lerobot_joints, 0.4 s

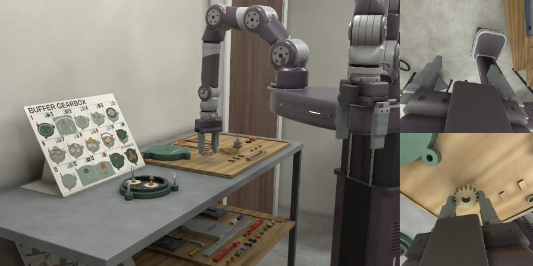R joints 63 45 29 103 -3 3 24, 204 -477 56, 0 0 -100, -100 -10 0, 47. L joints 39 -5 28 128 0 29 -39, 247 340 274, 0 0 -100, 0 -100 0, 94. Torso joints 863. Base. Camera 973 1089 483, -41 -89 -20, -91 42 1
{"right_j1.pos": 63.4, "right_j2.pos": 45.4, "right_j3.pos": 28.5, "right_j4.pos": 103.4, "right_j5.pos": -2.6, "right_j6.pos": 2.8, "right_j7.pos": 23.5, "right_grip.pos": 50, "left_j1.pos": 39.1, "left_j2.pos": -5.1, "left_j3.pos": 28.0, "left_j4.pos": 128.2, "left_j5.pos": 0.0, "left_j6.pos": 28.9, "left_j7.pos": -39.1, "left_grip.pos": 100, "t1.pos": 863.4, "forward.pos": 0.0, "left.pos": 0.0, "turn_left.pos": 0.0}

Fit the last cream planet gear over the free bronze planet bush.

{"right_j1.pos": 54.1, "right_j2.pos": 44.7, "right_j3.pos": 27.6, "right_j4.pos": 104.5, "right_j5.pos": -0.4, "right_j6.pos": 3.4, "right_j7.pos": 41.1, "right_grip.pos": 39, "left_j1.pos": 39.1, "left_j2.pos": -5.1, "left_j3.pos": 28.0, "left_j4.pos": 128.1, "left_j5.pos": 0.0, "left_j6.pos": 28.9, "left_j7.pos": -39.1, "left_grip.pos": 100, "t1.pos": 863.5, "forward.pos": 0.0, "left.pos": 0.0, "turn_left.pos": 0.0}
